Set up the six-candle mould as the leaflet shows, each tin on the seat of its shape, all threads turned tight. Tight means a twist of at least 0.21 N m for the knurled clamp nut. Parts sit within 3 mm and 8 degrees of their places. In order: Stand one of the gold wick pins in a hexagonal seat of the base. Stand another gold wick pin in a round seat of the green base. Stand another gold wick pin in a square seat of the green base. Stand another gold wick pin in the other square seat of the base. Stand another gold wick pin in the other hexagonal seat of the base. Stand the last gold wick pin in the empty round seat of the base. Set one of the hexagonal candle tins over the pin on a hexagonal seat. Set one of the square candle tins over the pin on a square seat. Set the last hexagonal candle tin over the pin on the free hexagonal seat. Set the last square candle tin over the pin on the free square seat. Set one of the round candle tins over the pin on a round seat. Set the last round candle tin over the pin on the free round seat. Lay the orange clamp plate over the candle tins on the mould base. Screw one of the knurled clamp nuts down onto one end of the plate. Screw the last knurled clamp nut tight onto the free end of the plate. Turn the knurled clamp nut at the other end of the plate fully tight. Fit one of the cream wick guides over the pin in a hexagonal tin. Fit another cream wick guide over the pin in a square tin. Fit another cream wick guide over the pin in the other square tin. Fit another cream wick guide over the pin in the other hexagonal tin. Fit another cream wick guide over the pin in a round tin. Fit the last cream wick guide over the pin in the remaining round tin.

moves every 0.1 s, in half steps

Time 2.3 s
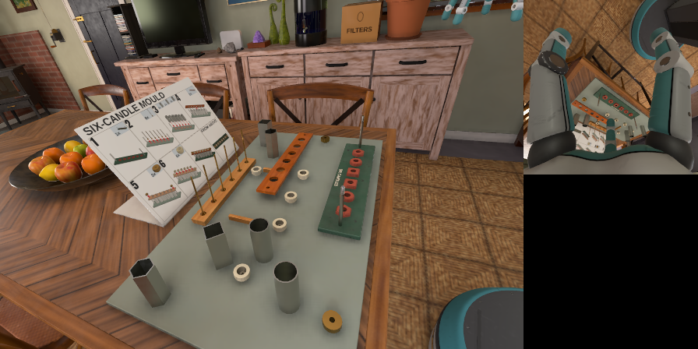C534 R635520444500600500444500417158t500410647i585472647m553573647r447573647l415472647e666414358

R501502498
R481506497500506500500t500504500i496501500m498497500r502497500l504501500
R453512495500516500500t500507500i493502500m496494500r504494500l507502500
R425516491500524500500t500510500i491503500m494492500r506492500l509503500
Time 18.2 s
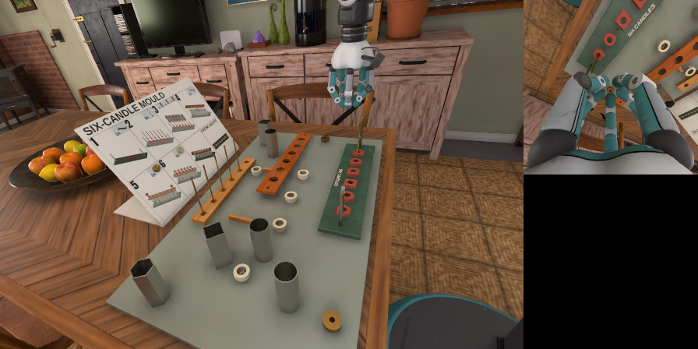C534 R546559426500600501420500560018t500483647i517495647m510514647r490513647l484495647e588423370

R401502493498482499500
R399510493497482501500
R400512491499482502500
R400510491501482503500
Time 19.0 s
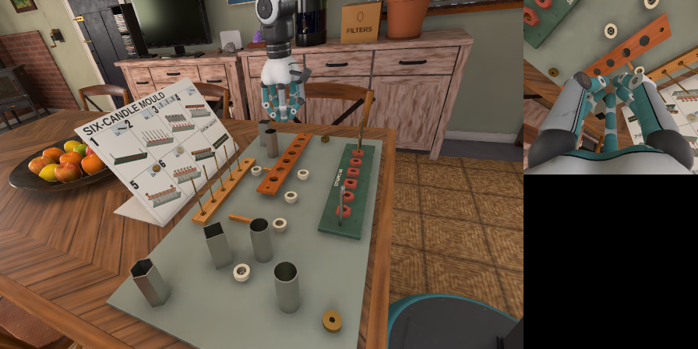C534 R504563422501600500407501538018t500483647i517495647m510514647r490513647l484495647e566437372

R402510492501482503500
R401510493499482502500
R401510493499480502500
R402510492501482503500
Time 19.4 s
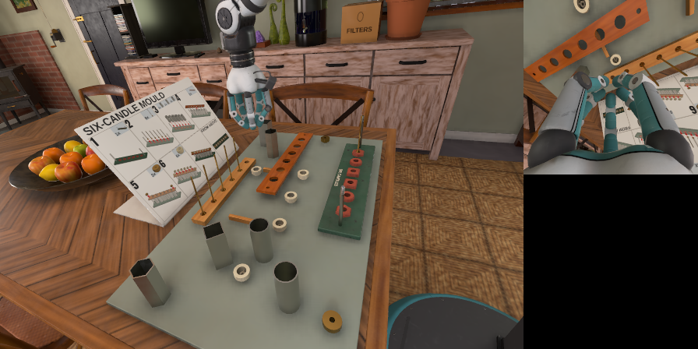C534 R482565421501600500403501524018t500483647i517495647m510514647r490513647l484495647e554450373

R414512491501484503500
R435514494499488502500
R462512498499492502500
R487506499
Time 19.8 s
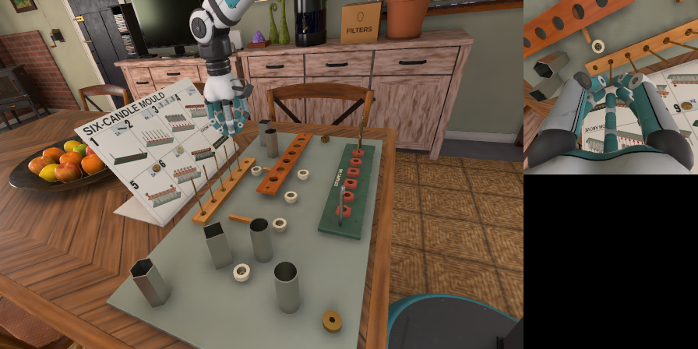C534 R466568419501600499401501514018t500483647i517495647m510514647r490513647l484495647e546461373

hold
R502500501502500501500
R502500501
hold
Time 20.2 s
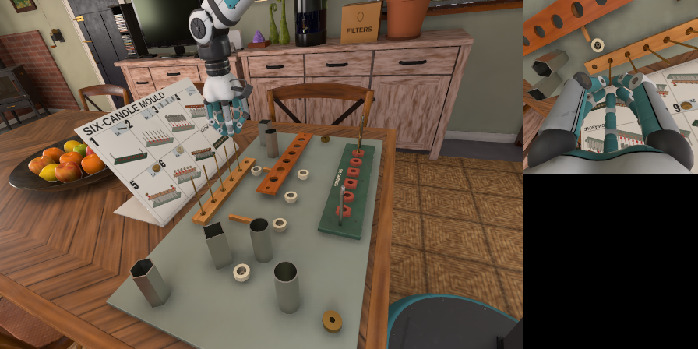C534 R466567419500600500401500514018t500483647i517495647m510514647r490513647l484495647e546462373

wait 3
R504500502
hold
R504500502
hold
hold
R504504500
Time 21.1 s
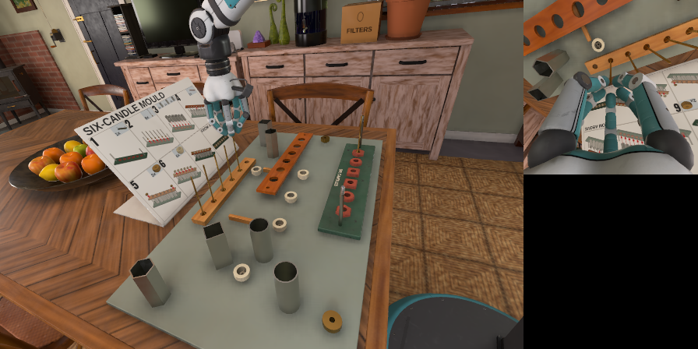C534 R466567419500600500401500514018t500483647i517495647m510514647r490513647l484495647e546462373

R504524500
R504548500
R503568499
R504576500t500502500i498500500m499499500r502498500l502500500
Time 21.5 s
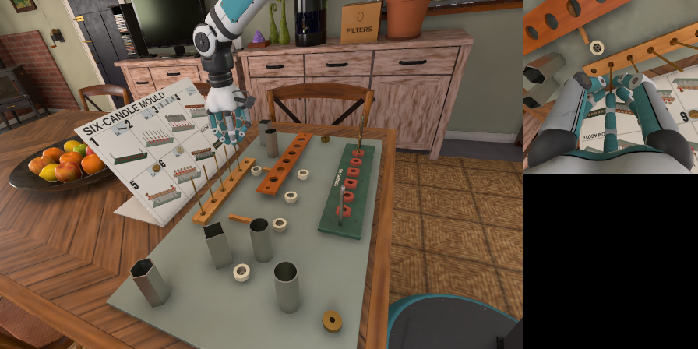C534 R467576419500600500401500514018t500483647i517495647m510514647r490513647l484495647e544466374

R504568500t500502499i497501499m498498499r502497499l502500499
R504552500t500504498i494502497m497496498r503495497l505501498
R502528501t500502500i498501500m499498500r500499500l502501500
R503510499t500502499i497501498m498497498r502497498l503501498
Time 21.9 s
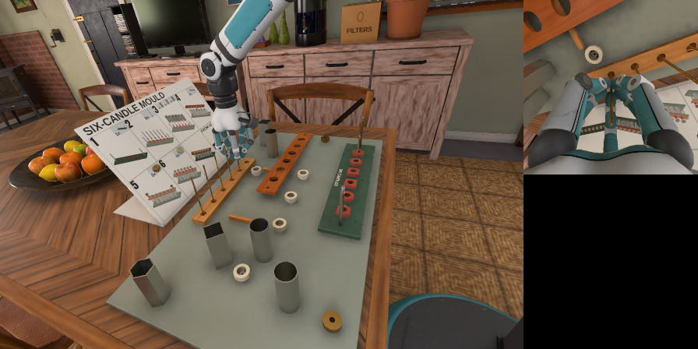C534 R467588419500600500401500514011t500486646i512496645m508511646r493510646l487496646e542473375

Ri498501499r502497499l502501499
Rt500501501i499500501m499499501r500500501l501500501
Rt500502502i498500502m499499502r502498502l501501502
Rt500503501i497501501m498498501r502497501l502501501
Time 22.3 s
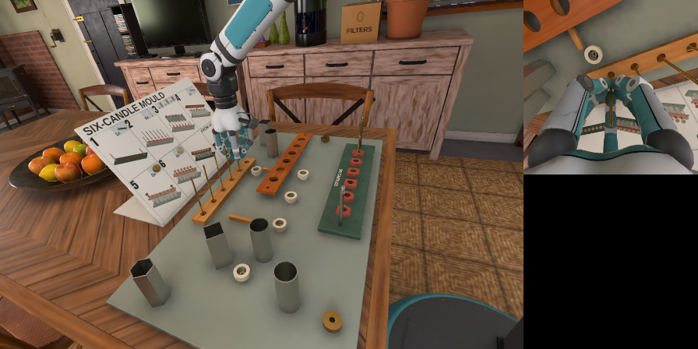C534 R467588419500600500401500514010t500487647i512496647m508511647r493510647l488496647e542473375

Rt500506500i495502500m497496500r504495500l505502500
Rt500507499i493502500m496495499r505493501l506502499
Rt500507499i492502502m495494501l507502500
Rm495493501l508503501
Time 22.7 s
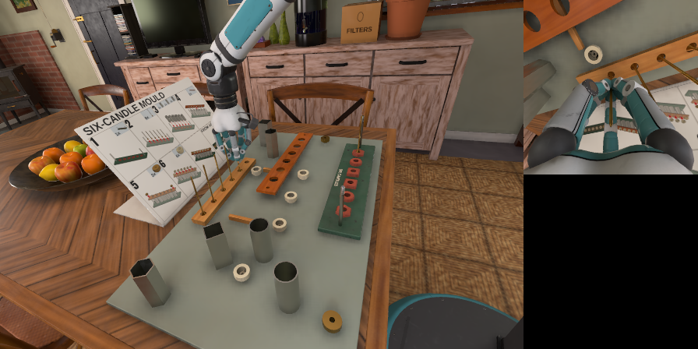C534 R467588419500600500401500514006t500490649i510497650m507510649r494508652l489497649e542473375

Rt500508496i490503494m494492494r508489494l509503495
Rt500509495i488503494m494491492l510503493
Ri489504495
Rm496494496r507491495
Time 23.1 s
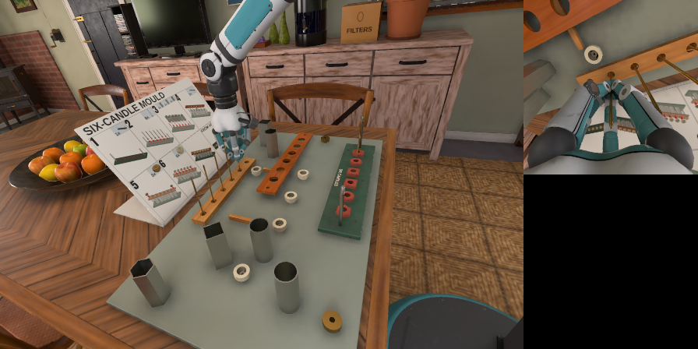C534 R467588419500600500401500514000t500492648i507497650m505507648r495506651l492498648e542473375

R504496502i490503496l507501496
R504470500
R509442500500502500500m496495496
R530426498500506500500
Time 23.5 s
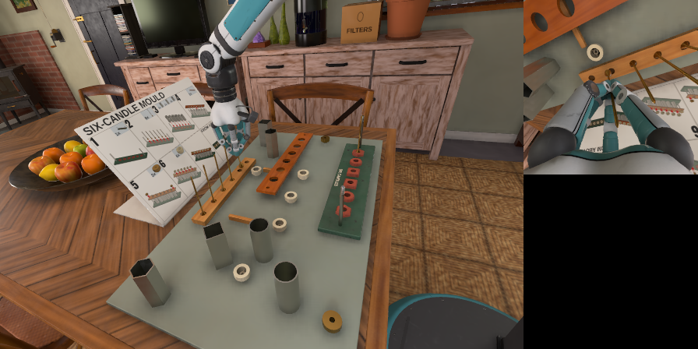C534 R467581419500600500401500515000t500492648i507497651m505507648r495506651l492498648e544468374

R558432498500508500500
R583456495500512500500i489503495m497495497l506500497
R599484495498516499500
R604500493498516499500
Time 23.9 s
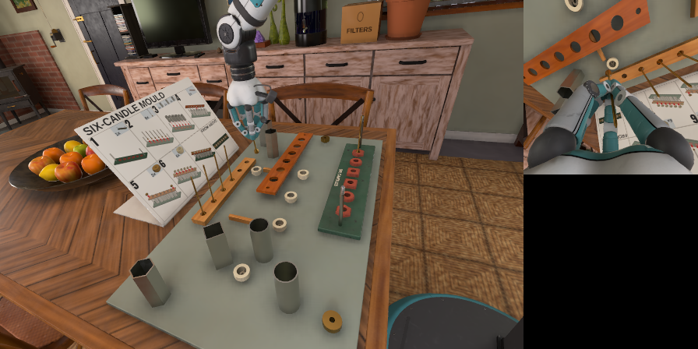C534 R484572418500600500403500524000t500492648i507497651m505507648r495505651l492498648e553451373

R603504495500516500500
R604506493500516500500
R604506493498516499500
R604506493498516499500r508490494l506501497
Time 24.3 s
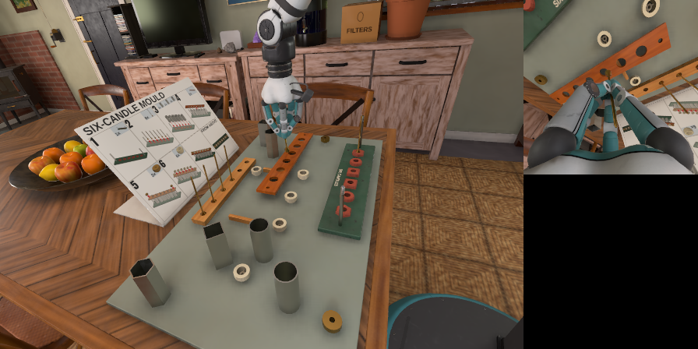C534 R506572417499600500406499535000t500492648i507497651m505507648r495505651l492498648e564439372

R604506493501516498500
R604506493501516498500
R604506493498516499500
R604506493498516499500
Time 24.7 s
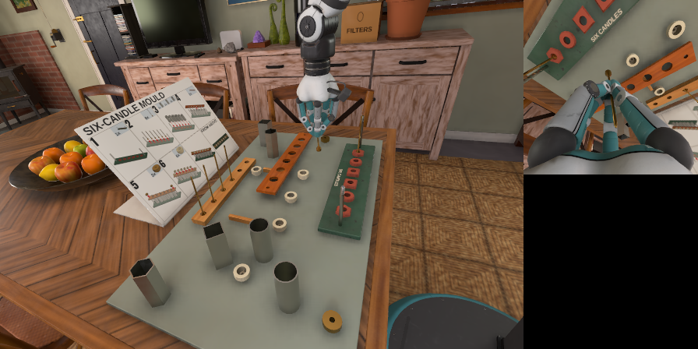C534 R528574416499600500411500546000t500492648i507497651m504507648r494505651l492498648e574432372

R603506495501516498500
R599512495501514498500
R588522494500514500500
R560536494500510500500
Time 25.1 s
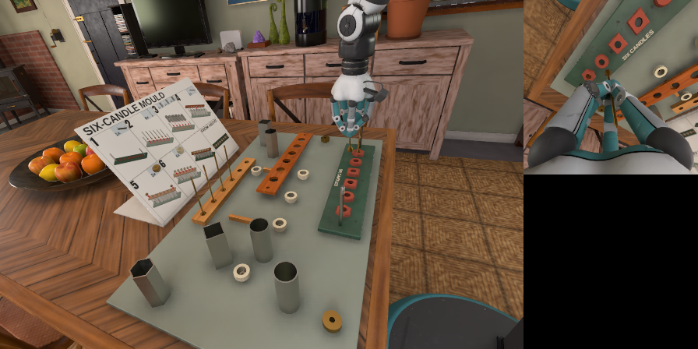C534 R549576414499600500417500556000t500492648i507497651m504507648r494505651l492498648e582428373

R530544498
R512532500
hold
Rt499507497r509491494l508502496
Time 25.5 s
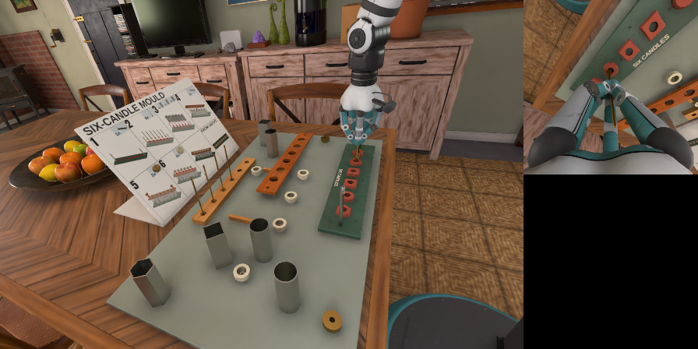C534 R553582415500600500418500558000t500492648i507497651m504507648r495506651l491497648e581430377

hold
hold
R501502498
hold
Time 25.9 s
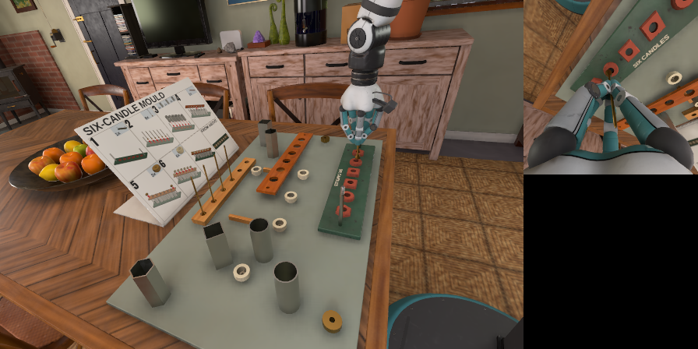C534 R553582414500600500418500558000t500493648i507498651m505507648r495506651l492498648e581430377

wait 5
R501502498
hold
Rt499506496i490504495
hold
hold
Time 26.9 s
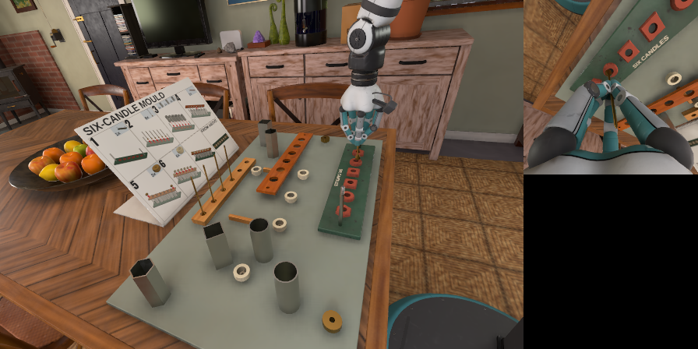C534 R553582414500600500418500558000t500493648i507498651m505507648r495506651l492498648e581430377

R498502499
R495502497
hold
R498502499
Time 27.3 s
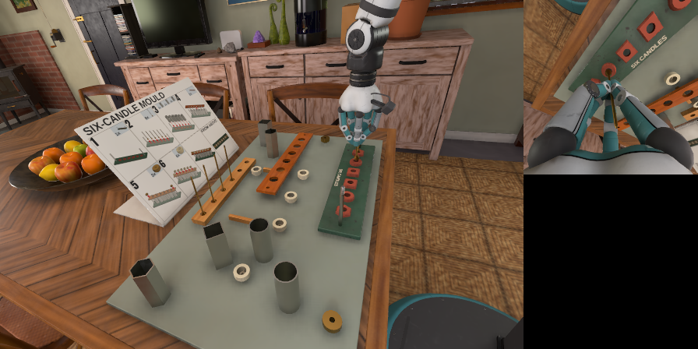C534 R552582414500600500418500558000t500493647i507498651m504507648r495506651l492498648e581430377

hold
hold
R503504499
R503506499
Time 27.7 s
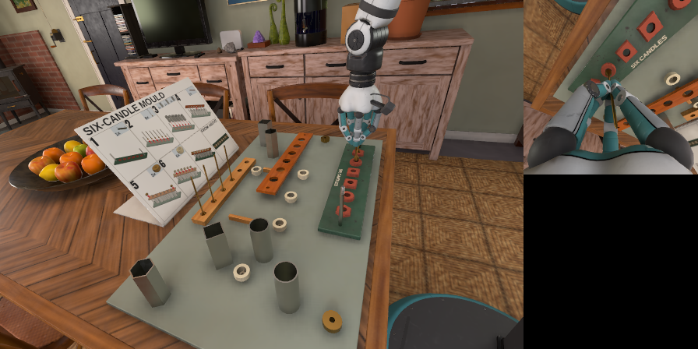C534 R552583414500600500418500558000t500493647i507498651m504507648r495506651l492498648e581431377

R501508498t499506497l508502495
R501512498
R504514500
R506514501
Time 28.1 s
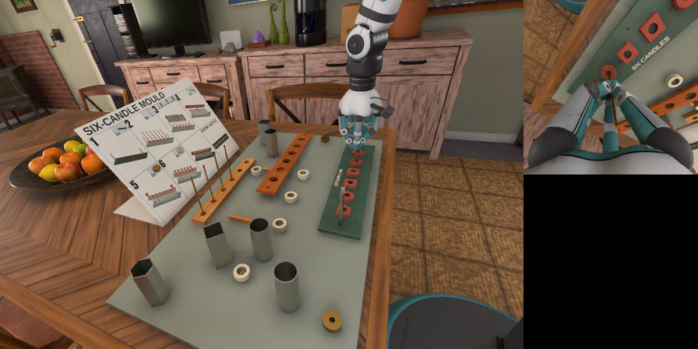C534 R552585414500600500418500558000t500493648i507498651m505507648r495506651l492498648e580432378

R504510500
hold
hold
Rt499504498i492502496m498496498r507493496l506501497
R503500499t500501499i497501499m499499499r502498499l502500499
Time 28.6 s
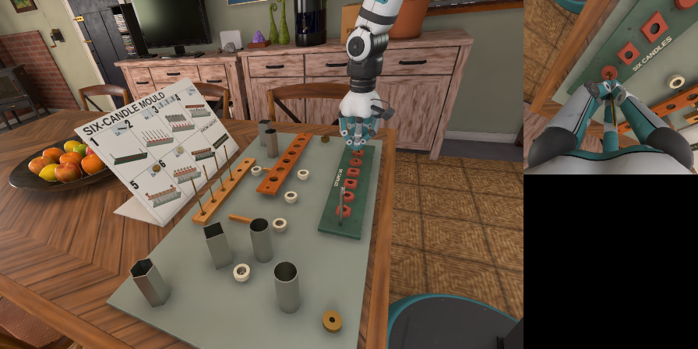C534 R552586414500600500418500558000t500493648i507498651m505507648r495506651l492498648e579433379

Rt500499500i501500500m500501500r500501500l499500500
Ri501500499r499501499
Ri503499498m501501499r498502498
Rt500499499i501500497r496504499l499500499
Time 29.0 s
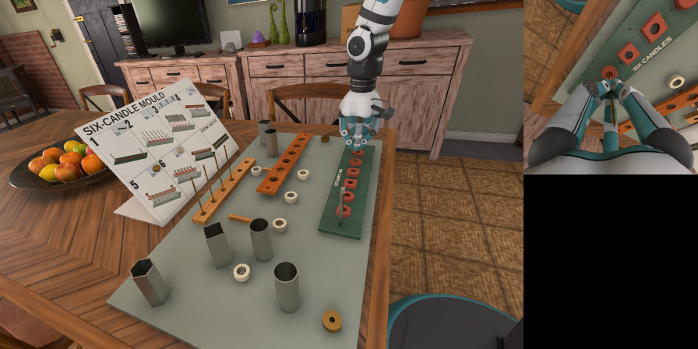C534 R552586414500600500418500558003t500491648i509497650m505508648r494507651l490497648e580432379

Rt500498499i503499497m502503499r497504497l498500499
Rt500495499i507498498m503505500r495505497l495499499
Rt500492500i508498499m505506500r495505498l493498499
Rt500494500i506498500m503504500r497503499l495498500
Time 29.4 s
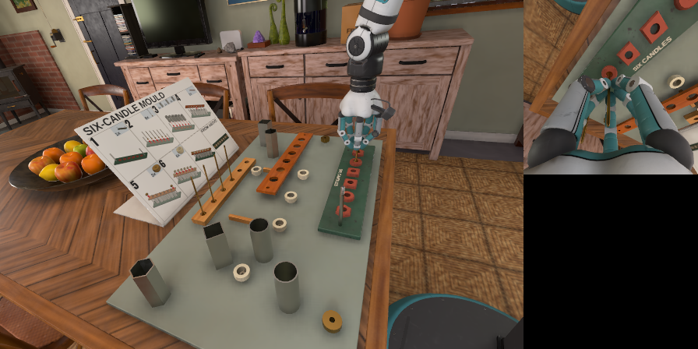C534 R552586414500600500418500558013t500486647i514496647m508512647r491512648l486496647e580432379

Ri503499500l498499500
R501494498r500501500
R501468498r501500499
R502438501
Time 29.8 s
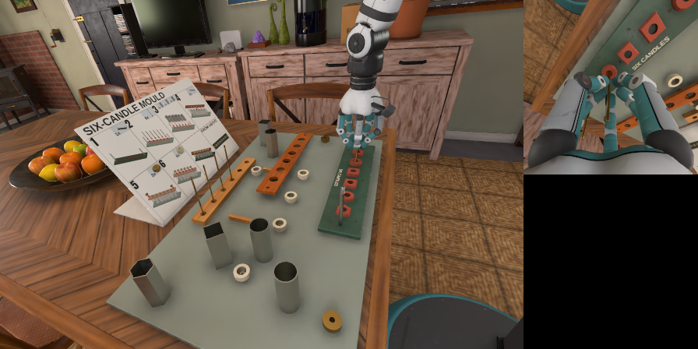C534 R552583414500600500418500558019t500482647i517495647m510514647r490514647l484495647e581431377

R500414500i499500500
R494406499
R472414496498496499500
R446432495498492499500
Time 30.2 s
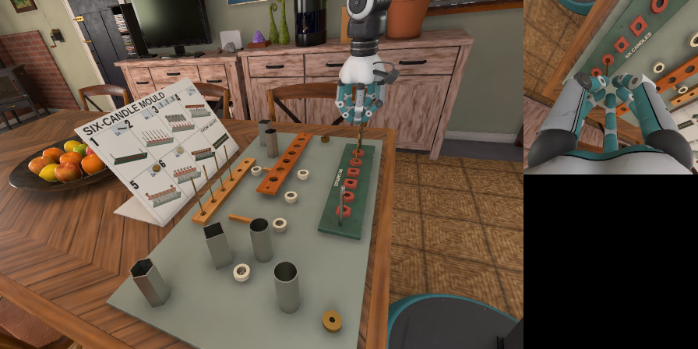C534 R550564413500600500418500557018t500482647i516495647m510514647r490514646l484495647e588421365

R420462497500488500500
R406492496500486500500
R401508493500486500500
R400512495500486500500
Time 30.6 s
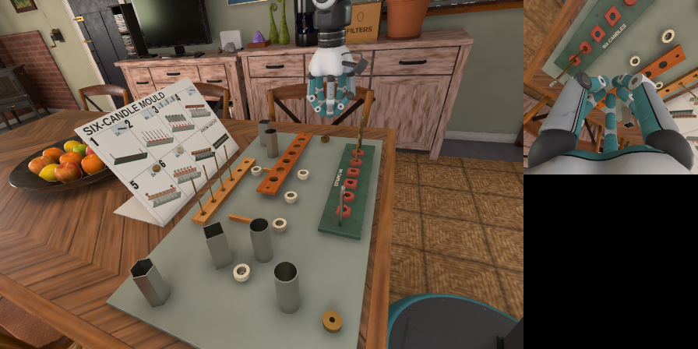C534 R530559412500600500413500548018t500482647i516495647m510514647r490514646l484495647e581424364

R401512493499484502500
R401512493499484502500
R401512493499484502500
R401512493499484502500
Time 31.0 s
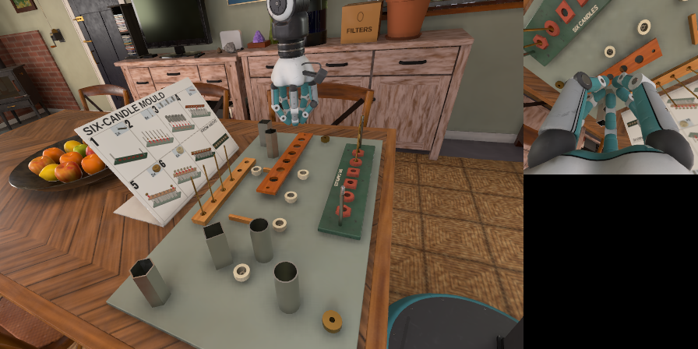C534 R508562411501600500407501538018t500482647i516495647m510514647r490514646l484495647e568432366

R401512493501486503500
R403512494501486503500
R403512494499484502500
R401512493500484500500
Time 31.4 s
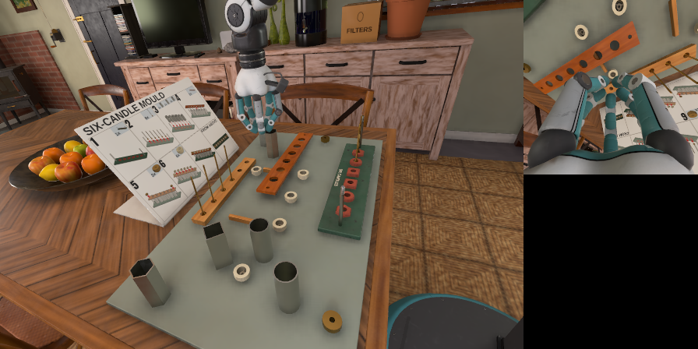C534 R486564409501600500404501527018t500482647i516495647m510514647r490514646l484495647e556443367

R400512495502486501500
R407512495501486503500
R425512495501488503500
R446512498499492502500
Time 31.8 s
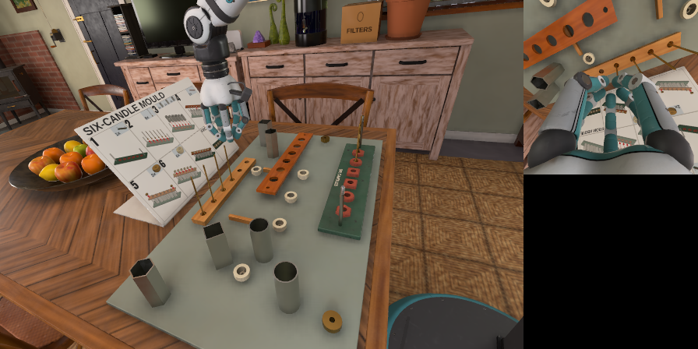C534 R465566408501600500401501517018t500482647i516495647m510514647r490514646l484495647e546457367

R473508499499496502500
hold
hold
hold
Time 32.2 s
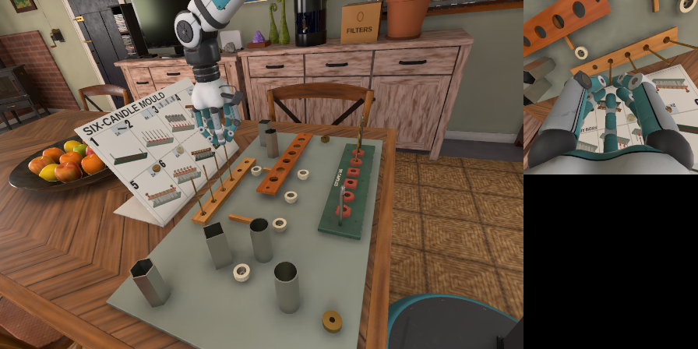C534 R462567408500600500401500515018t500482647i516495647m510514647r490514646l484495647e544461367

hold
hold
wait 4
R504524502
R504550502
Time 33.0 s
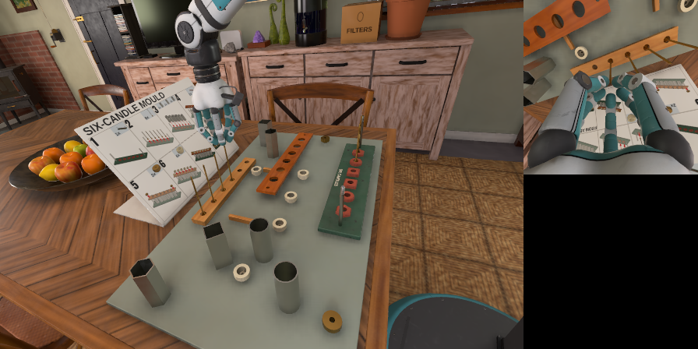C534 R461568408500600500401500515018t500482647i516495647m510514647r490514646l484495647e543461368

R504570502
R502572501t500503500i498500500m499497500r501499500l503500500
R503566499t500503498i497501498m498497498r501498499l503501498
R503552499t500505498i494502497m496495497r503496498l506502497
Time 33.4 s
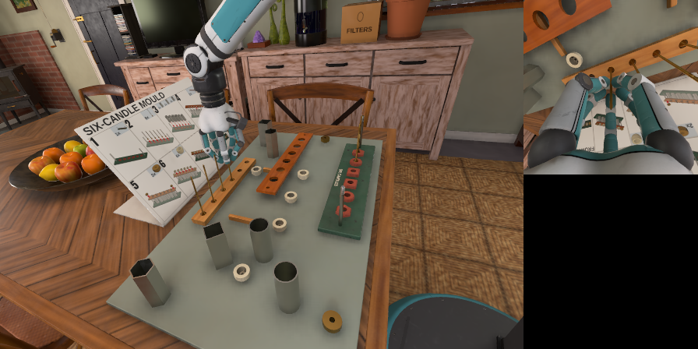C534 R462584408501600500401501515015t500485647i515495647m509513647r491513646l486495647e540470369

R504530500t500502500i499500500m499499500r501498500l501500500
Rt500502499i497501499m498497499r502498499l503501499
Rt500502499r501498499l503501499
Rt500501501i499500501m500499501r501499501l501500501
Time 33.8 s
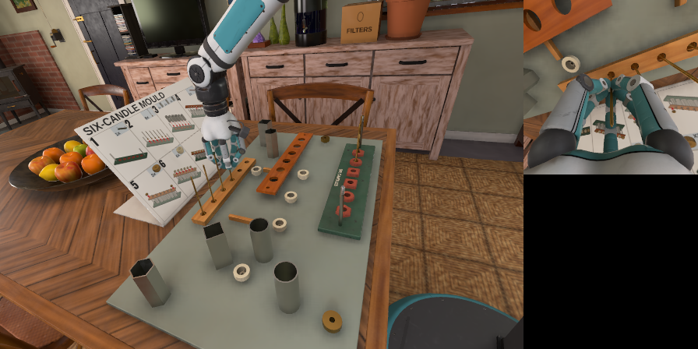C534 R462588408500600500401500515010t500487646i512496645m507510646r492511646l488496646e540472370

Rt500503501i498501501m498497501r502498501l502501501
Rt500504501i497501501r502497501l503501501
R502500501t500506500i495501500m497495500r503496500l505502500
Rt500506499i494502499m495493501r504495499l506502500
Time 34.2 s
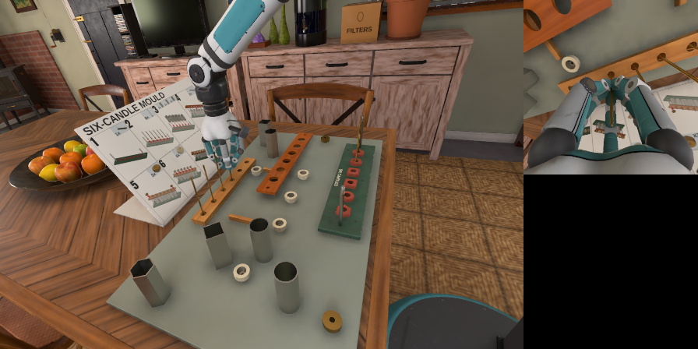C534 R462588408500600500401500515007t500489648i511496648m507509648r493510648l489497648e540472370

Rt500507499i492502501r505493501l508502501
Rt500505497i492503499m495493497r505492499l508502499
Rt500509496i491503495m493490495r506491494l510503495
Ri491502493m492491495r506491492l511503494
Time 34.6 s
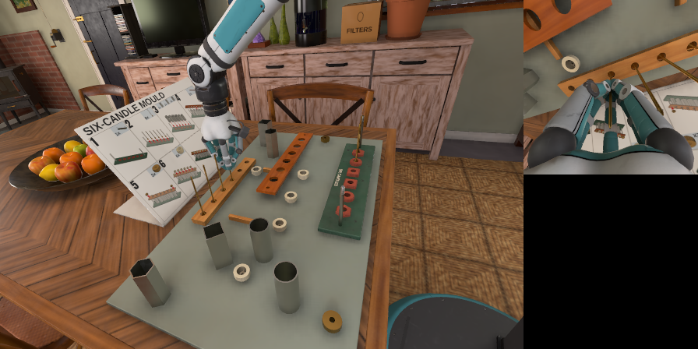C534 R462588408500600500401500515000t500492647i507497649m505507650r495507650l492497650e540472370

Rr504494494
Rm494491495l509502496
R503496499m494490495r505494496
R504470500
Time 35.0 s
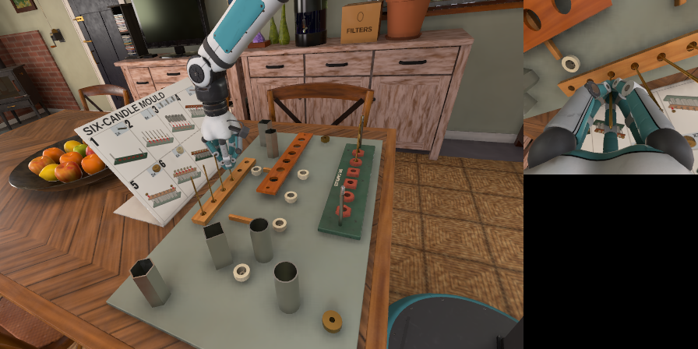C534 R462588408500600500401500515000t500493648i507497647m504507651r494507648l491498650e540472370

R509442500r504495497l508504496
R533428498500504500500
R559432496500508500500
R581456494500512500500m494491495r504495496l509504495
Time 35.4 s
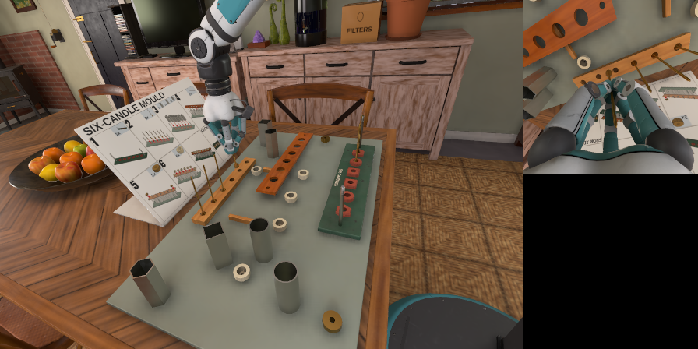C534 R468574408500600500402500518000t500493648i508498648m504507651r495507648l492497650e546458368

R595484493500516500500m494491495
R604500493498516499500
R604504493498516499500
R604506493501516498500l509505495
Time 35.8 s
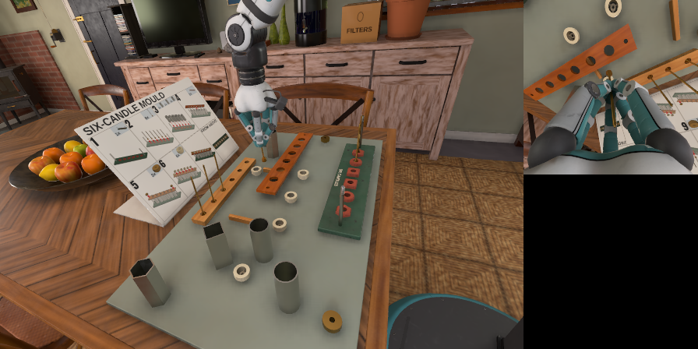C534 R487572406499600500404499528000t500492648i509498648m504507651r495507648l493497650e556443367

R605506492501516498500
R605506492498516499500m495490495
R602506492498516499500i494501497
R604506493500516500500i494502497
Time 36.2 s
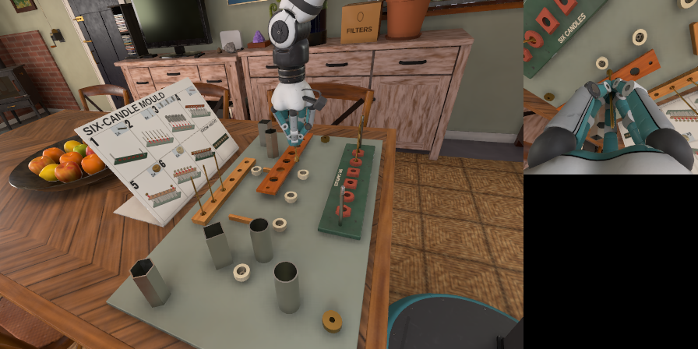C534 R512573404500600500409500541000t500493648i507498647m504506650r495507648l492497650e566434367

R604504493501516498500
R602504492501516498500
R602508492500516500500
R600514493498516499500
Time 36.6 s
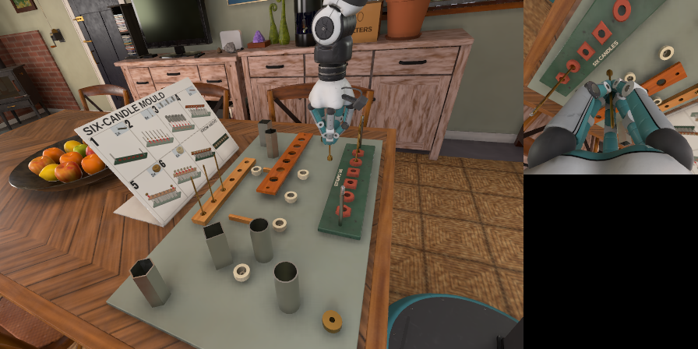C534 R534574403499600500414499552000t500493648i507498647m503506650r495507648l492497650e576427366

R588522494498514499500
R560536494501508498500
R531544497501504498500
R512532500
